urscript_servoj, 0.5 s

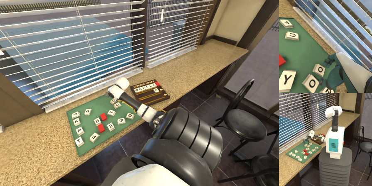R joints 11 30 95 24 -69 11, 500 -415 54, 0 0 -100, 99 -14 0, 41, tips 15 19 125, 24 75 125, 6 75 125, -10 40 66, -22 39 60. Torso joints 442. Base. Head -56 46. Camera 37 -72 676, 39 -58 -72, -83 -56 0
servoj([0.1900, 0.5277, 1.6566, 0.4137, -1.1983, 0.1910])
rq_move(147)
set_thumb([0.015, 0.019, 0.125])
set_index([0.024, 0.075, 0.125])
set_middle([0.006, 0.075, 0.125])
set_ring([-0.010, 0.040, 0.066])
set_little([-0.022, 0.039, 0.060])
set_torso([0.442])
set_base([0.000, 0.000, 0.0000])
set_head([-0.9776, 0.8004])

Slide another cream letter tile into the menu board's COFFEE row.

servoj([0.2136, 0.5085, 1.6318, 0.4456, -1.1917, 0.1083])
rq_move(146)
set_thumb([0.016, 0.019, 0.125])
set_little([-0.021, 0.039, 0.060])
set_head([-0.9751, 0.7997])
